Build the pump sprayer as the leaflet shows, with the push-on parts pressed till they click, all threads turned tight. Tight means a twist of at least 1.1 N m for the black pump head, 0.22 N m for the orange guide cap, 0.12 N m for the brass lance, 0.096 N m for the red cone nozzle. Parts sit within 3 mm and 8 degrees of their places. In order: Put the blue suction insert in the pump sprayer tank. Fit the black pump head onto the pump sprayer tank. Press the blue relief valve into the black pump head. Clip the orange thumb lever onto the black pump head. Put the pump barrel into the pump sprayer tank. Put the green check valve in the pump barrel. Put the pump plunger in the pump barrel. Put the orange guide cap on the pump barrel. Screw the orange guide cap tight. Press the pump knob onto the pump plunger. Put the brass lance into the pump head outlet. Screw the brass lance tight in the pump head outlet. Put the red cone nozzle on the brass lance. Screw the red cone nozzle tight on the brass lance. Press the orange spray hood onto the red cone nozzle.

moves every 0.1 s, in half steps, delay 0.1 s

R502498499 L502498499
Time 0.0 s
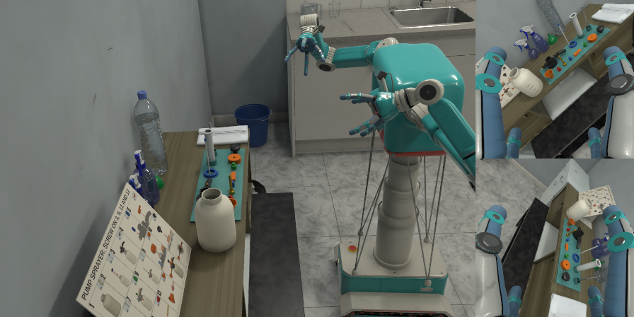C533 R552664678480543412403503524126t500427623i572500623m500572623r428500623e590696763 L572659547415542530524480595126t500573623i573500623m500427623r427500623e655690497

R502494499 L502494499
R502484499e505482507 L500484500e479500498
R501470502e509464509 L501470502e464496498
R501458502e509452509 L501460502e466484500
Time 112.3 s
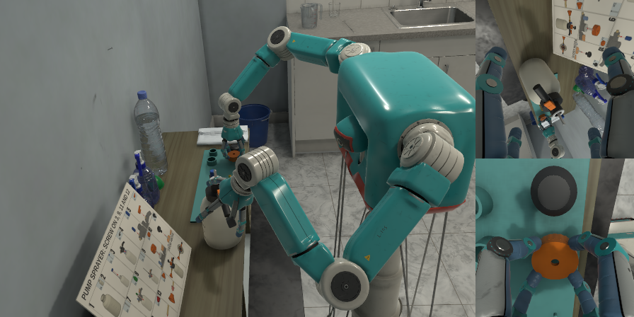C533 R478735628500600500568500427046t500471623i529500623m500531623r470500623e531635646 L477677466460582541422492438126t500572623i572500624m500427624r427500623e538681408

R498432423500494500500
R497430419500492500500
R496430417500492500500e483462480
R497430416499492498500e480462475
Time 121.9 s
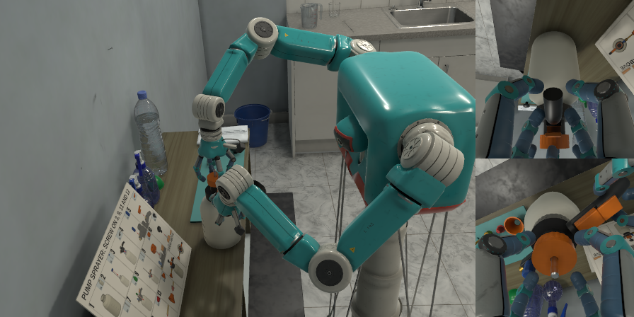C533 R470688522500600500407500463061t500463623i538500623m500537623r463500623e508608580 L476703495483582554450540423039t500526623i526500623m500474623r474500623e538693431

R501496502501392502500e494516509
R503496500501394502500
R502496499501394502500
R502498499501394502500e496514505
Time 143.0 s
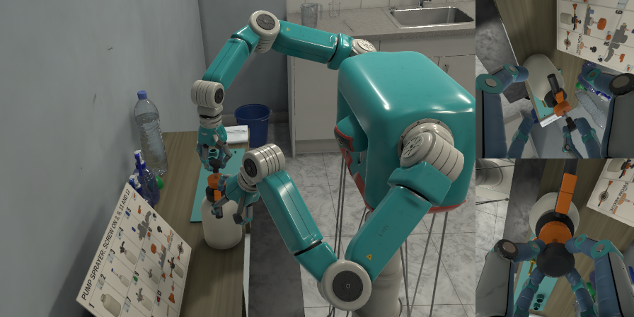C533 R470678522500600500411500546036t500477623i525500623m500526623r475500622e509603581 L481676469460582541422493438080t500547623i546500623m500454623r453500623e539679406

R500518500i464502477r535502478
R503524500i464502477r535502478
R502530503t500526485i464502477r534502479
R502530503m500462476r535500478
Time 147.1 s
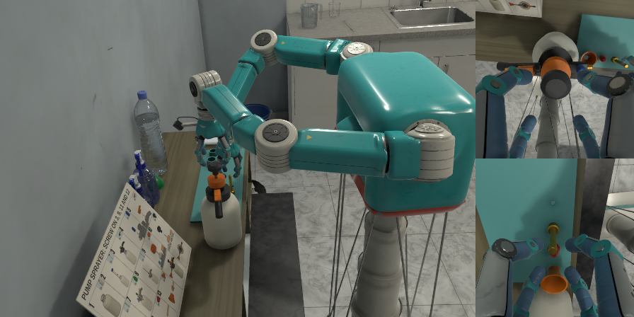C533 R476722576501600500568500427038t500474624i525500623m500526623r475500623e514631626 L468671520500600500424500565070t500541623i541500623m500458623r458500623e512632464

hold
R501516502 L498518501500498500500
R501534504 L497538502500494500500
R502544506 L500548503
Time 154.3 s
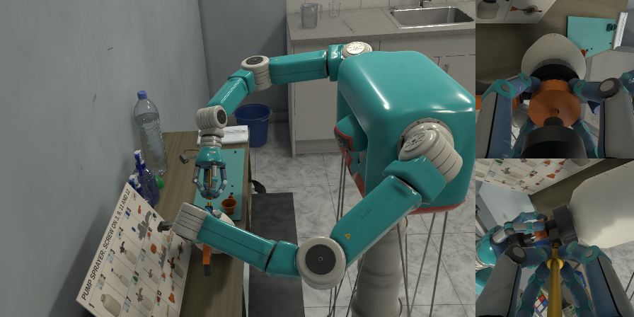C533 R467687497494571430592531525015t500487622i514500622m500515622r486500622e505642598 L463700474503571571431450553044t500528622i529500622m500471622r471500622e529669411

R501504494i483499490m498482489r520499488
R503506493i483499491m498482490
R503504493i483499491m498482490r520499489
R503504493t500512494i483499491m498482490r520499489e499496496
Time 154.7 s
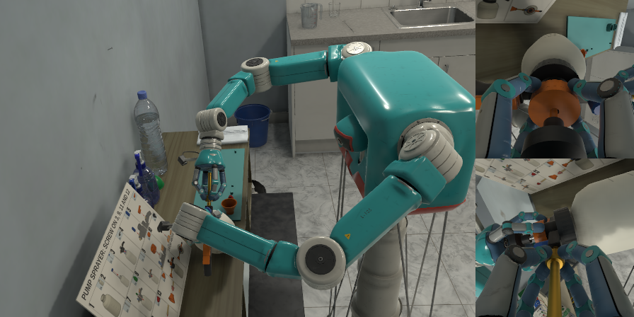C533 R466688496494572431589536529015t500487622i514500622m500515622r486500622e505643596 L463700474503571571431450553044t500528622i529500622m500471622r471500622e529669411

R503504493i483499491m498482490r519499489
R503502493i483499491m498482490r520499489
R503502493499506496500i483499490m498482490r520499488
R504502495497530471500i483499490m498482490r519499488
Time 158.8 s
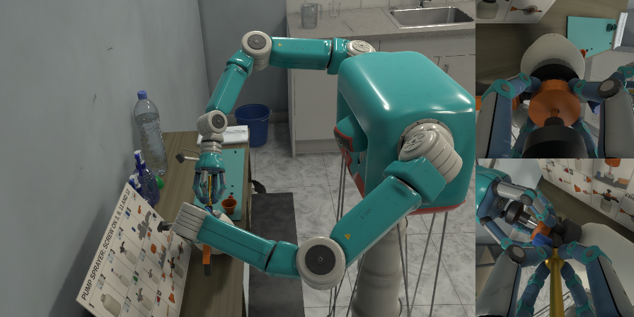C533 R467690494494571430525569568015t500486622i514500623m500515622r485500622e505620588 L463700474503571571431450553044t500528622i529500622m500471622r471500622e529670411

R504498499507440559500t500497500i503500500m500503500r497500500
R504496499508428570500t500496500i504500500m500504500r497500500
R503496500509426572500i504500500r497500500
R503496500509428572500t500497500m500501500
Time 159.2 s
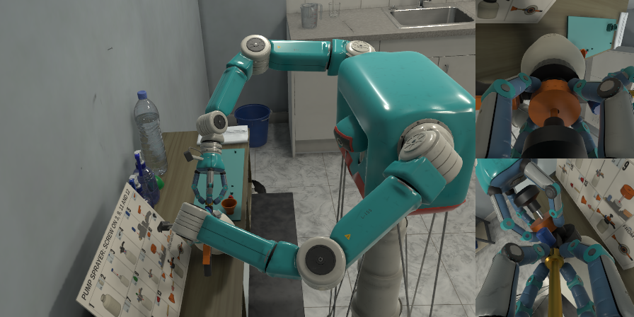C533 R467690494494571430473566570022t500483623i517500623m500518623r482500623e504624590 L463700474503571570431450553044t500528622i529500622m500471622r471500622e529670411

R503496498507428573500i503500500m500501500
R504496499507426573500r499500500e500524510
R504498499509426572500t500499500m500501500r499500500
R504496499507426573500
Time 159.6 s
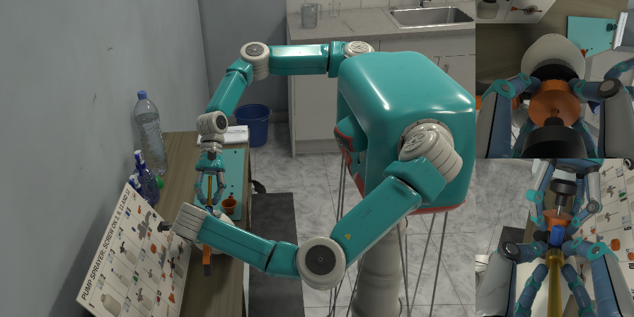C533 R467690494494571430414531540027t500480623i520500623m500520623r480500623e504630593 L463700474503571571431450553044t500528622i529500622m500471622r471500622e529670411

R503498498507426573500
R503496500507426573500
R503496500507426573500e501518504
R503496500507428573500
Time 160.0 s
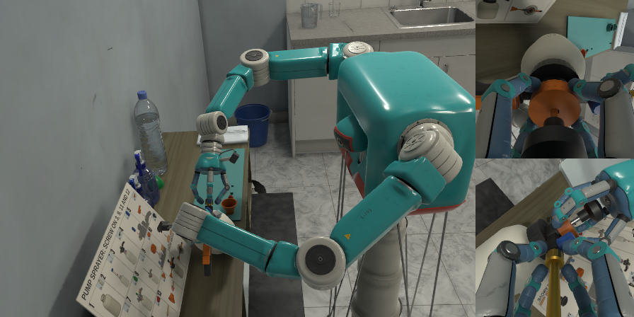C533 R467690494494571430401485494028t500479623i521500623m500521623r479500623e504636594 L463700474503571571431450553044t500528622i529500622m500471622r471500622e529670411

R503496498508428575500
R504496499508426575500
R504498499509426572500e502516499
R503498500509426572500
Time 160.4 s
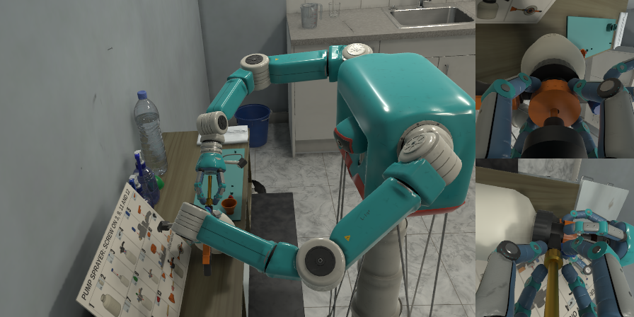C533 R467690494493571430448438442028t500479623i521500623m500521623r479500623e504640595 L463700474503571571431450553044t500528622i529500622m500471622r471500622e528670411

R502496499507428573500
R503498500508426575500
R503496500508426575500e501506502
R503498500507426573500
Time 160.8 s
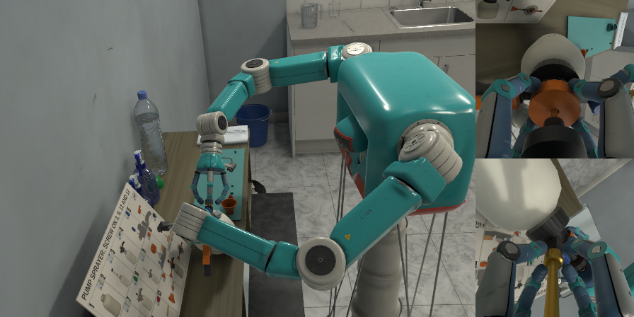C533 R467690494494571430522433429028t500479623i521500623m500521623r479500623e505643595 L463700474503571571431450553044t500528622i529500622m500471622r471500622e529670411

R503496500507428573500
R503496500507428573500
R502496499507426573500
R503498500508426575500e499506496
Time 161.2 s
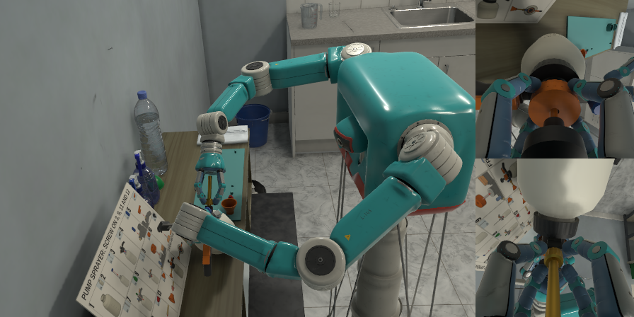C533 R467690494494571430583465457028t500479623i521500623m500521623r479500623e505646595 L463700474503571571431450553044t500528622i529500622m500471622r471500622e529670411

R503498500508428575500
R503496500508428575500
R504496499508430568500t500504500i496500500m500496500r504500500
R503496500505456543500t500509500i491500500m500492500r508500500
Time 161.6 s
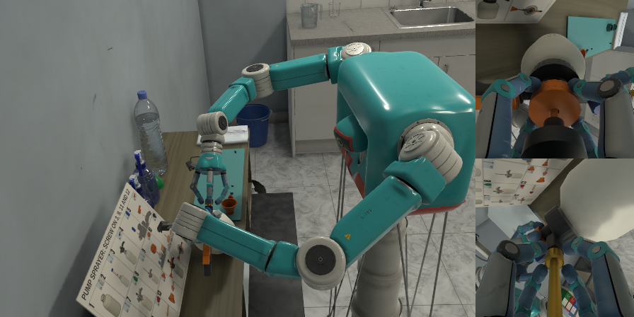C533 R467690494493571430598518509028t500479623i521500623m500521623r479500623e505648595 L463700474503571571431450553044t500528622i529500622m500471622r471500622e529670411

R503498500501484516500t500504499i494500498m500494498r506500498
R503498500501496504500t500502500i498500500m500498500r503500500
R503496500499504496500t500499500i501500500r505500500
R502496499497530471500t500504499i495500498m500496499r504500499e500490503
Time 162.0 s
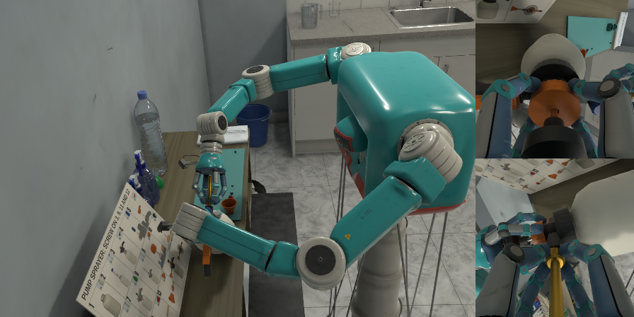C533 R467690494494572431589536529019t500483623i517500623m500516622r485500622e505648595 L463700474503571571431450553044t500528622i529500622m500471622r471500622e529670411

R503498500494558443500t500509496i486500494m500488494r511500494
R503496500492572430500t500513494i482500491m500484492r515500491
R503496500491574428500t500509495i486500493m500488494r512500493 Lt500471484i459499473m501542473r541499473
R503496500492574425500r511500494 Li459499473m501542473r541499473
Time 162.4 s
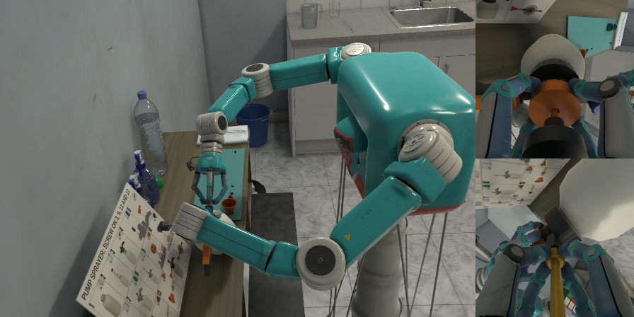C533 R467690494494572430600503494016t500485623i516500623m500514622r487500622e505647595 L463700474503571571431450553044t500528622i529500622m500471622r471500622e529670411

R503496500492574425500e498490497 Li459499473m501542473r541499473
R503496500493574427500 Li459499473m501542473r541499473
R503498500493574427500 Li459499473m501542473r541499473
R503498500493574427500e498484501 Li459499473m501542473r541499473
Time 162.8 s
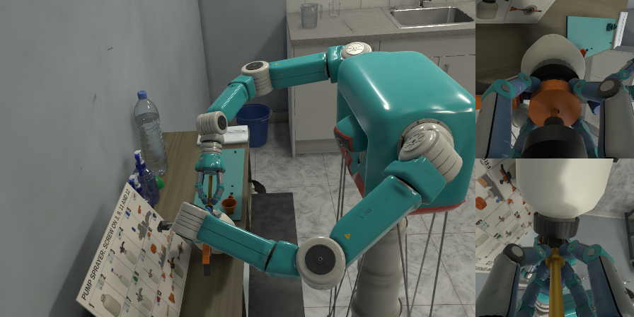C533 R466690494494572430569453445015t500485622i516500623m500514622r487500622e505645595 L463700474503571571431450553044t500528622i529500622m500471622r471500622e529669411

R503496500492574425500 Li459499473m501542473r541499473
R504496499490574426500 Li459499473m501542473r541499473
R503496500493574427500 Li459499473m501542473r541499473
R504496502493572427500 Li459499473m501542473r541499473
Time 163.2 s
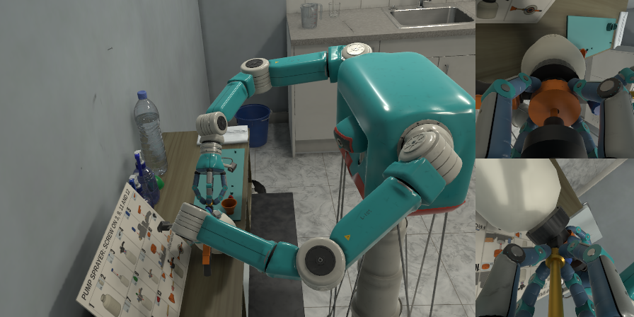C533 R466690494494571430499430429015t500485622i515500622m500514622r487500622e504642595 L463700474503571571431450553044t500528622i529500622m500471622r471500622e529670411

R503496500493574427500e499480498 Li459499473m501542473r541499473
R503496500492576425500 Li459499473m501542473r541499473
R503496500491574428500m499489494 Li459499473m501542473r541499473
R503498500491574428500m499489494e499482498 Li459499473m501542473r541499473
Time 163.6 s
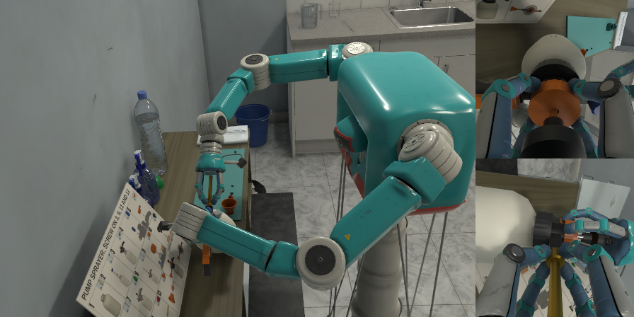C533 R466690494494572430429448453015t500485622i515500622m500514622r487500622e504639594 L463700474503571571431450553044t500528622i529500622m500471622r471500622e529670411

R503496500492574425500i487500494m499489494 Li459499473m501542473r541499473
R503494500492574425500m499489494 Li459499473m501542473r541499473
R503494500493574427500m499489495e497470492 Li459499473m501542473r541499473
R503496500493574427500m499489495 Li459499473m501542473r541499473
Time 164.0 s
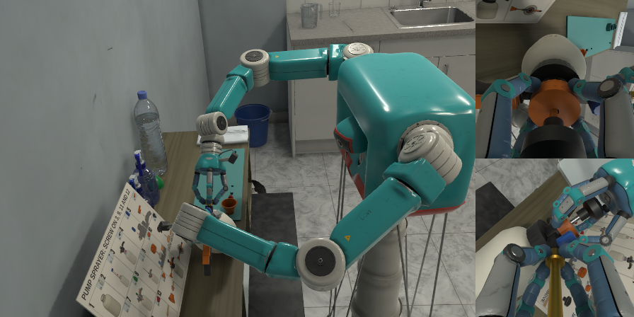C533 R467690494494571430401489497015t500485622i515500622m500514622r487500622e504635594 L463700474503571571431450553044t500528622i529500622m500471622r471500622e529670411

R503496500491574428500m499489495 Li459499473m501542473r541499473
R503498500491574428500m498488494 Li459499473m501542473r541499473
R501496502493574427500m498488494 Li459499473m501542473r541499473
R501496502493574427500m498488494e502470489 Li459499473m501542473r541499473
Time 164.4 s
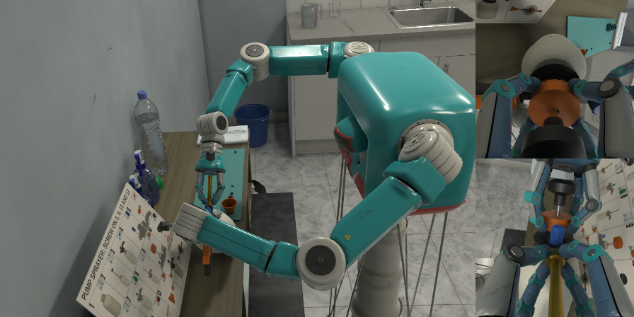C533 R467690494494571430422540548016t500485622i516500623m500514622r487500622e504629592 L463700474503571571431450552044t500528622i529500622m500471622r471500622e529670411

R501496502491574428500m498488494 Li459499473m501542473r541499473
R501496502491574428500t500509496i486500493m498487494r512500494 Li459499473m501541473r541499473
R501496502493570431500i487500493m498488494r511500494 Li459499473m501541473r541499473
R500496503495544457500m498488494 Li459499473m501541473r541499473
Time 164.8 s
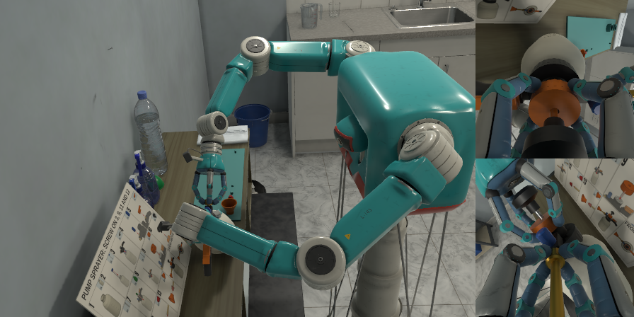C533 R467690494494571430498570572015t500485622i515500623m500514622r487500622e504624590 L463700474503571571431450552044t500528622i529500622m500471622r471500622e529669411

R501496502497516485500i486500493m498487493r512500493 Li459499473m501541473r541499473
Rt500510494i484500492m498486492r514500492 Li459499473m501541473r541499473
Rt500512494i483500491m498484491r516500491 Li459499473m501541473r541499473
Rt500513493i482500490m498483490 Li459499473m501541473r541499473
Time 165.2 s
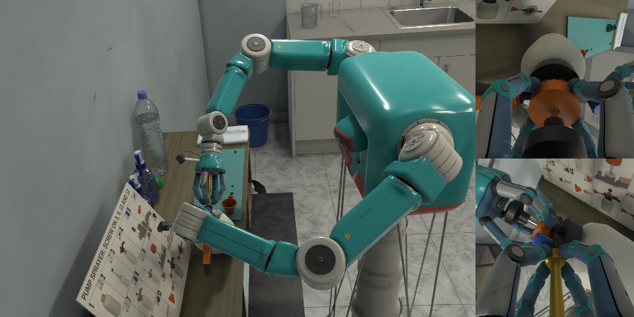C533 R467690494494571430526569568015t500485622i515500622m500514622r487500622e504622589 L463700474503571571431450552044t500528622i529500622m500471622r471500622e529669411

Rt500509495i486500493m498487493r513500493 Li459499473m501541473r541499473
R501496502502498503500t500503499i495500498m499495498r504500498 Li459499473m502541473r541499473
R501496502501492509500t500499500i501500500m500501500r499500500 Li459499473m502541473r541499473
R503496500504466534500t500498500i502500500m500502500r498500500 Li459499473m502541473r541499473
R503496500507440559500t500497500i503500500m500503500r497500500e497518507 Li459499473m502541473r541499473
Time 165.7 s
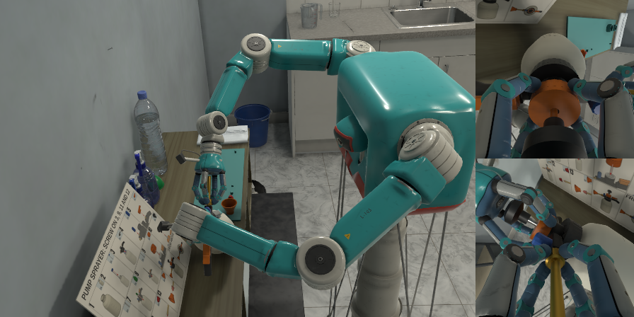C533 R467690494494572430524569569016t500485623i516500623m500515622r486500622e504622589 L463700474502571571431450552044t500528622i529500622m500471622r471500622e529669411

R503496500508428570500t500497500i504500500m500503500r497500500 Li459499473m502542473r541499472
R503496500509426572500i502500500 Li459499473m502542473r541499473
R506498501507426573500 Li459499473m502542473r541499473
R504498499507426573500t500499500i501500500m500501500r498500500 Li459499473m502542473r541499473
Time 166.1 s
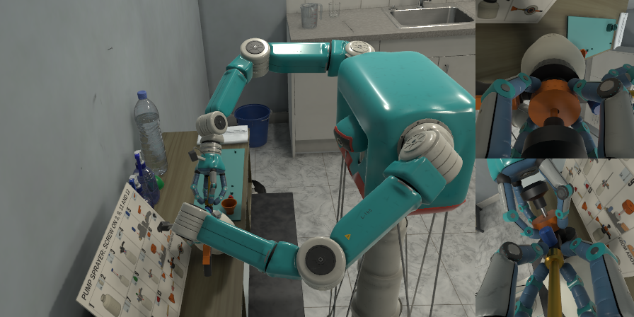C533 R466690494494572430456560566024t500481623i519500623m500518623r482500623e504627591 L463700474503571571431450553044t500528622i529500622m500471622r471500622e529670411

R504496499507426573500t500499500m500502500e500520507 Li459499473m502542473r541499473
R504496499509428572500t500498500r498500500 Li459499473m502542473r541499472
R504496499507428573500i501500500 Li459499473m502542473r541499472
R504498499507426573500 Li459499473m502542473r541499473
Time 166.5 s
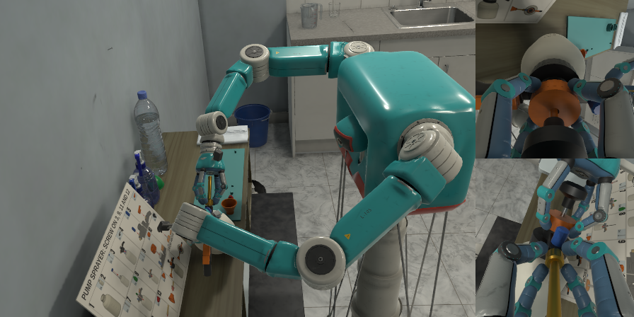C533 R467690494494571430406519528026t500480623i520500623m500520623r480500623e504632593 L463700474503571571431450553044t500528622i529500622m500471622r471500622e529669411

R503498500507426573500 Li459499473m502542473r541499473
R502498499509426572500 Li459499473m502542473r541499473
R502496499510426574500e502514503 Li459499473m502542473r541499472
R503496500508426575500 Li459499473m502542473r541499472
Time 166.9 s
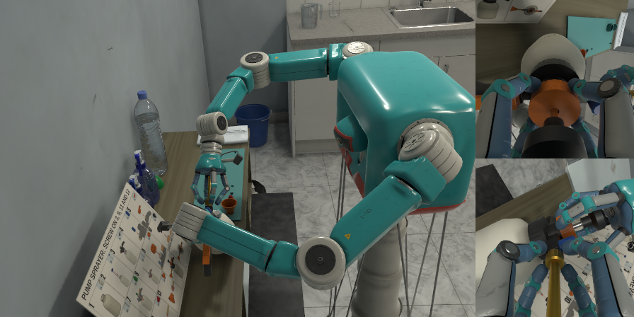C533 R467690494494571430409467474028t500479623i521500623m500520623r479500623e504638594 L463700474503571571431450553044t500528622i529500622m500471622r471500622e529669411

R503496500507426573500 Li459499473m502542473r541499472
R503496500507428573500e502516503 Li459499473m502542473r541499472
R504496499507426573500m500501500 Li459499473m502542473r541499472
R504498499507426573500 Li459499473m502542473r541499472
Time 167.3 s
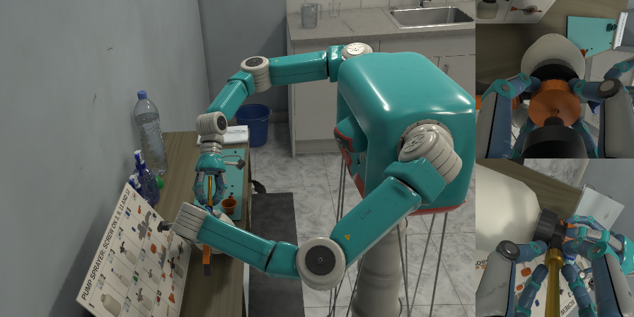C533 R466690494494571430465433435028t500479623i521500623m500520623r479500623e504641595 L463700474503571571431450553044t500528622i529500622m500471622r471500622e529670411

R503498500507426573500e500512497 Li459499473m502542473r541499472
R502496499508426575500 Li459499473m502542473r541499472
R502496499508428575500 Li459499473m502542473r541499472
R504498499507428573500 Li459499473m502542473r541499472
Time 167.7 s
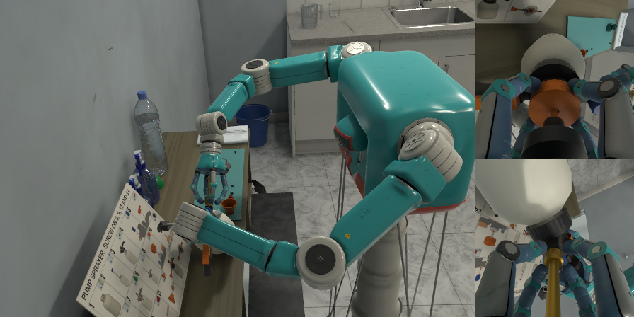C533 R466690494494571430531435431029t500479623i521500623m500521623r479500623e505644595 L463700474503571571431450553044t500528622i529500622m500471622r471500622e529669411

R503496500507426573500e500508500 Li459499473m502542473r541499472
R503498500509426572500 Li459499473m502542473r541499472
R503496500507428573500 Li459499473m502542473r541499472
R504496499507428573500 Li459499473m502542473r541499472
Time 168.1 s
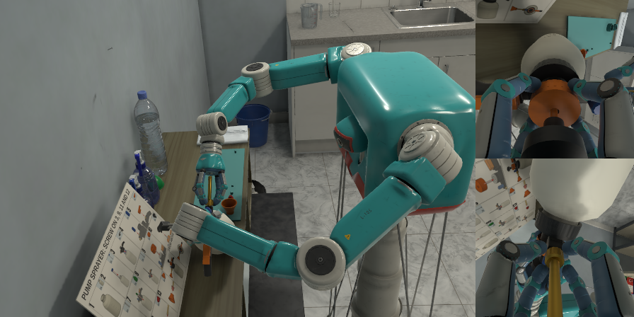C533 R466690494494572430593478469029t500479623i521500623m500521623r479500623e505646595 L463700474503571571431450553044t500528622i529500622m500471622r471500622e529670411

R503496500508426575500e502506499 Li459499473m502542473r541499472
R503496500508430570500t500504500i497500500m500497500r503500500 Li459499473m502542473r541499472
R503498500504456544500t500510500i490500500m500489500r510500500 Li459499473m502542473r541499472
R503498500501484516500t500503498i495500498m500495498r505500498 Li459499473m502542473r541499472
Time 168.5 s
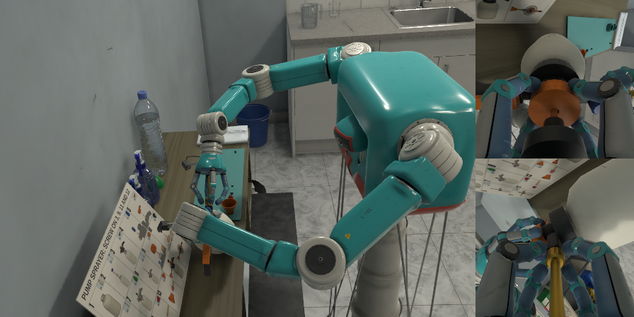C533 R467690494494572430593530522028t500479623i520500623m500521623r480500623e505648595 L463700474503571571431450553044t500528622i529500622m500471622r471500622e529669411

Rt500501500i498500500m500498500r502500500 Li459499473m502542473r541499472
R503496500499504496500t500502499i498500499m500499500r501500500 Li459499473m502542473r541499472
R503496500497530471500t500508498i490500497m500491497r508500497 Li459499473m502542473r541499472
R503496500494558443500t500512495i484500492m500485493r515500493e497490500 Li459499473m502542473r541499472
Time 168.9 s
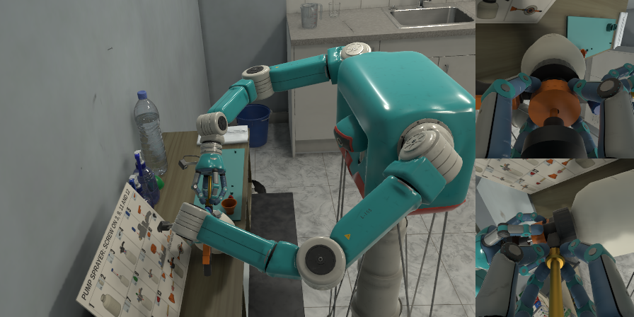C533 R467690494494571430589535528020t500483623i517500623m500516623r484500623e505649595 L463700474503571571431450553044t500528622i529500622m500471622r471500622e529670411

R503496500492572430500t500509496i487500494m500488494r512500494 Li459499473m502542473r541499472
R503496500493574427500t500509496i486500493m500487494r512500494 Li459499473m502542473r541499472
R503496500493574427500 Li459499473m502542473r541499472
R503498500492574425500e498490497 Li459499473m502542473r541499472
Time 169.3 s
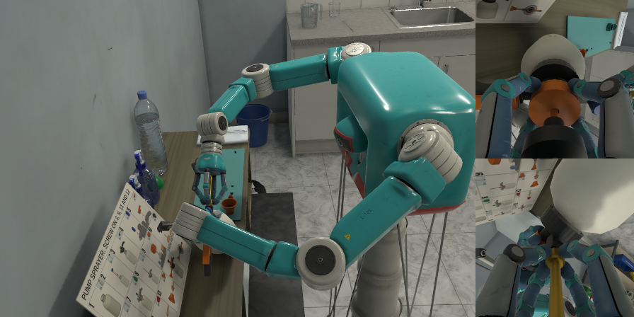C533 R467690494493572430597489480016t500485623i515500623m500514622r486500622e505647595 L463700474503571571431450553044t500528622i529500622m500471622r471500622e529670411

R503498500490574426500 Li459499473m502542473r541499472
R503496500493574427500 Li459499473m502542473r541499472
R504498499493572427500e498484501 Li459499473m502542473r541499472
R503496500492574425500 Li459499473m502542473r541499472
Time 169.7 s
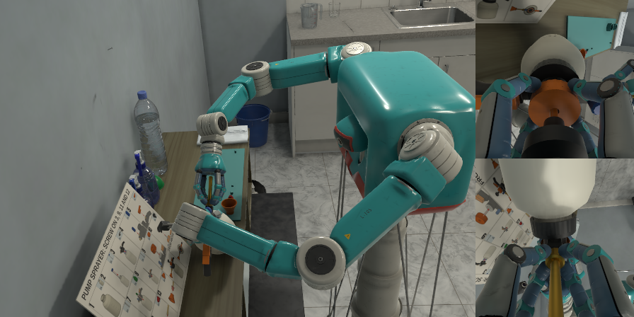C533 R466690494494572430554444437015t500485623i515500623m500514623r486500622e505645595 L463700474503571571431450553044t500528622i529500622m500471622r471500622e529669411

R503496500493574427500 Li459499473m502542473r541499472
R503496500493574427500 Li459499473m502542473r541499472
R504496499492574425500 Li459499473m502542473r541499472
R503496500492574425500 Li459499473m502542473r541499472
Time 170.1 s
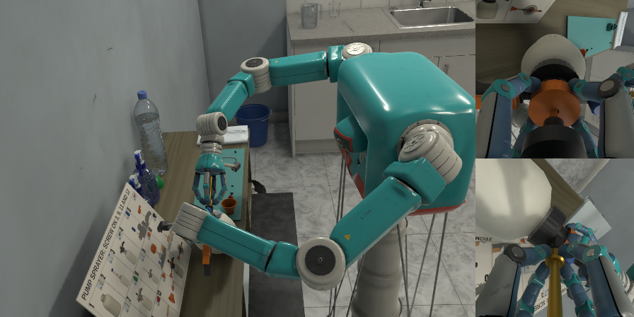C533 R466690494494572430480431431015t500485623i515500623m500514623r486500622e504642595 L463700474503571571431450553044t500528622i529500622m500471622r471500622e529670411

R503498500493574427500e500484500 Li459499473m502542473r541499472
R503496500491574428500 Li459499473m502542473r541499472
R503496500491574428500e499476498 Li459499473m502542473r541499472
R503498500493574427500 Li459499473m502542473r541499472
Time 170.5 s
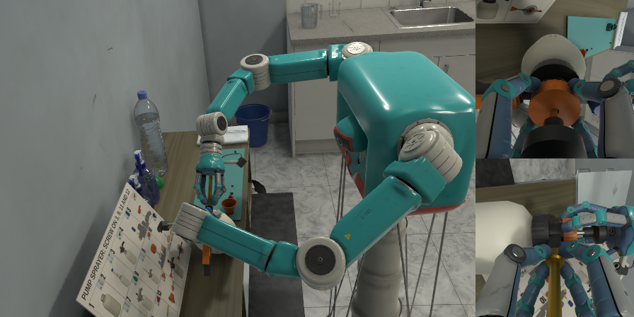C533 R466690494494571430417458464015t500485623i515500623m500514623r486500622e504639594 L463700474503571571431450553044t500528622i529500622m500471622r471500622e529669411

R503496500493574427500 Li459499473m502542473r541499472
R503496500492574425500t500510495 Li459499473m502542473r541499472
R503496500490574426500 Li459499473m502542473r541499472
R501496502491574428500e499472491 Li459499473m502542473r541499472e500502500
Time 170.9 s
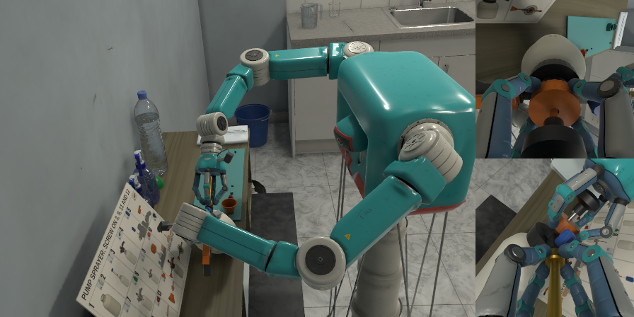C533 R467690494494572430402509518015t500485623i515500623m500514623r486500622e504634593 L463700474503571571431450553044t500528622i529500622m500471622r471500622e529670411

R501496502493574427500 Li459499473m502542473r541499472
R503496500493574427500 Li459499473m502541473r541499472
R503496500493574427500 Li459499473m502541473r541499472
R501496502491574428500 Li459499473m502541473r541499472
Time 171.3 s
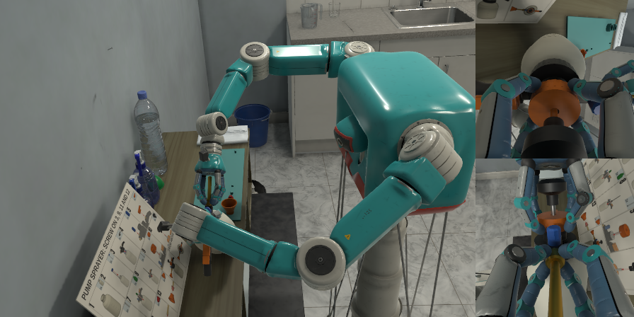C533 R467690494494571430444555562015t500486623i515500623m500514623r486500622e504629592 L463700474503571571431450552044t500528622i529500622m500471622r471500622e529670411

R501496502491574428500 Li459499473m502542473r541499472
R501496502492568432500m500487493 Li459499473m502541473r541499472
R501496502496544456500 Li459499473m502541473r541499472
Li459499473m502541473r541499472
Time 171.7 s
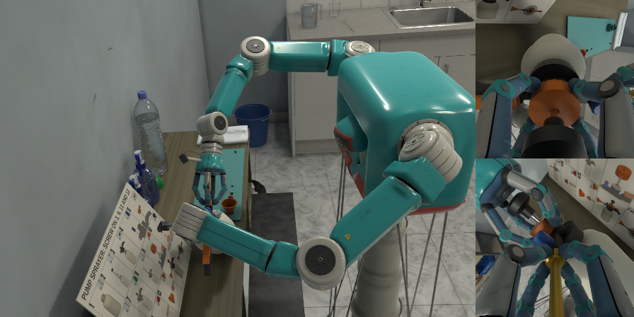C533 R467690494494571430515570570015t500486623i515500623m500514623r486500622e504624589 L463700474503571571431450552044t500528622i529500622m500471622r471500622e529670411

Ri485500493m500486493 Li459499473m502541473r541499472
Rt500512493i484500491m500484491r514500492 Li459499473m502541473r541499472
Rt500510495i487500493m500487493r512500494 Li459499473m502541473r541499472
R501496502500498503500t500503498i495500498m500496498r504500498 Li459499473m502541473r541499472
R501496502501492509500t500499500i501500500m500501500r499500500 Li459499473m502541473r541499472
